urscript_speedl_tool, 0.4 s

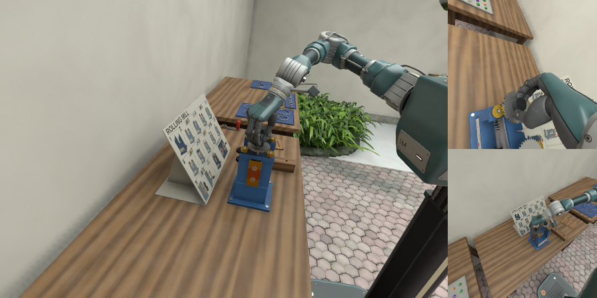R 140 347 687, -1 100 -1, -80 -1 -59, 21, tips 14 29 124, 26 63 125, 6 66 125, -10 43 56, -22 42 51. Base. Camera 1362, 4 49 87, 100 -8 0

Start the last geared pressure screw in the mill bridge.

speedl(in_tool([0.001, 0.000, -0.003, 0.03, -0.01, 1.08]), a=5)
rq_move(240)
set_thumb([0.000, -0.011, 0.008])
set_index([0.001, 0.008, 0.005])
set_middle([0.001, 0.008, 0.003])
set_ring([0.000, 0.000, 0.000])
set_little([0.000, 0.000, 0.000])
set_base([0.000, 0.000, 0.000])
